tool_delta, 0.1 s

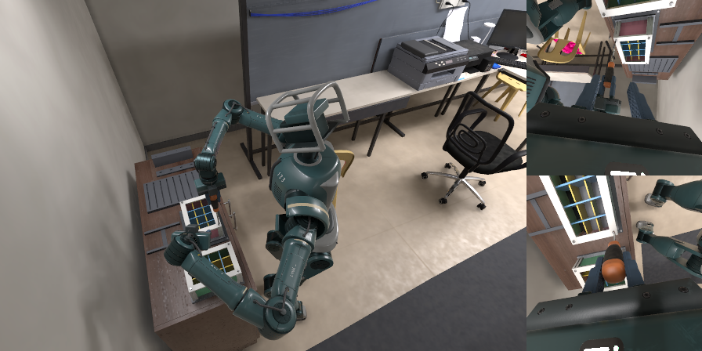R -207 896 721, 1 100 -2, 92 0 38, 29. L -218 815 514, 3 71 71, -100 0 5, 46. Base. Camera 1975, 0 72 69, 100 1 0

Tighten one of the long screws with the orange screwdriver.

R501499506501501501471 L500501500500500500500 B500500500
